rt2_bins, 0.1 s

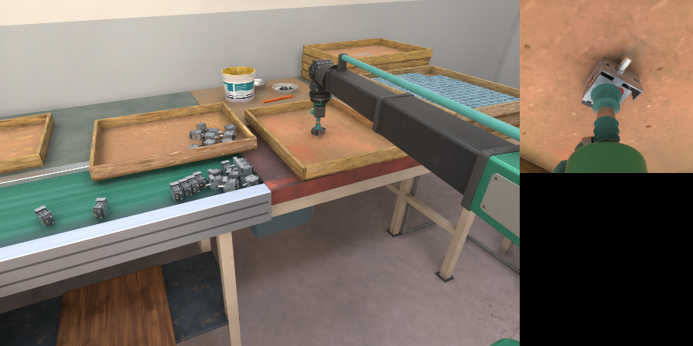R 849 583 41, 0 0 -100, 31 -95 0, 0. Camera -190 360 492, 79 34 -51, 38 -92 -2

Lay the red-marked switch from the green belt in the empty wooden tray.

0 128 128 128 128 128 128 0
